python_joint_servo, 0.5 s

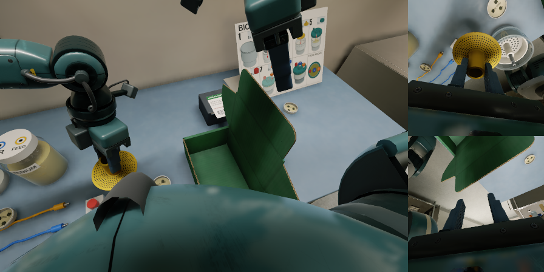R joints 142 37 -115 119 -49 107 3, 297 -207 1246, -17 -40 -90, 92 -39 0, 44. L joints 104 27 -107 115 -75 88 27, 346 109 1061, -14 20 -97, -84 -55 1, 31. Torso joints 495. Base. Head -18 54. Camera 99 -22 1414, 56 -18 -80, -31 -95 0
right.servo_j([2.474, 0.642, -1.999, 2.082, -0.848, 1.859, 0.054])
right.gripper.move(0.044)
left.servo_j([1.821, 0.478, -1.868, 1.998, -1.315, 1.537, 0.463])
left.gripper.move(0.031)
torso.move(0.495)
base.move(0.000, 0.000, 0.000)
head.move(-0.314, 0.935)

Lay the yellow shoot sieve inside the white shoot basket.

right.servo_j([2.474, 0.640, -1.999, 2.079, -0.847, 1.859, 0.054])
left.servo_j([1.796, 0.362, -1.850, 2.195, -1.278, 1.433, 0.748])
left.gripper.move(0.000)
